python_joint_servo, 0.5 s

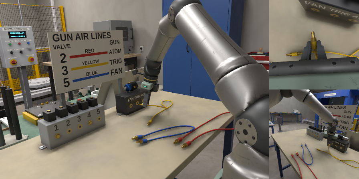R joints 30 47 -5 77 17 49 -63, 603 -326 68, 19 7 -98, 33 -95 0, 14. Torso joints 530. Camera -15 423 411, 65 -71 -26, -74 -67 -4
arm.servo_j([0.529, 0.828, -0.084, 1.351, 0.298, 0.862, -1.098])
arm.gripper.move(0.014)
torso.move(0.530)

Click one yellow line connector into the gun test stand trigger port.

arm.servo_j([0.474, 0.937, -0.187, 1.187, 0.338, 0.879, -0.764])
arm.gripper.move(0.000)
